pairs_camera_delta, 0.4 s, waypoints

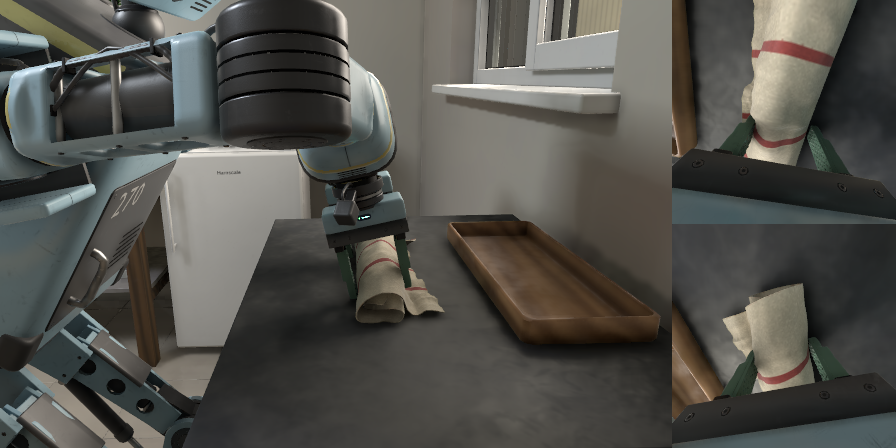R 61 85 734, 22 94 26, -97 21 7, 67. L 63 37 907, 23 94 27, -97 22 7, 69. Base. Camera 309, -2 -96 -27

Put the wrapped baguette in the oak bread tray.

R: position x=+0 y=+0 z=+0 rotation rx=+0.3 ry=+0.0 rz=+0.0 grip=-6 | L: position x=+0 y=+0 z=+0 rotation rx=+0.0 ry=+0.1 rz=+0.1 grip=-6 | base forward=+0 left=+0 turn_left=+0.0
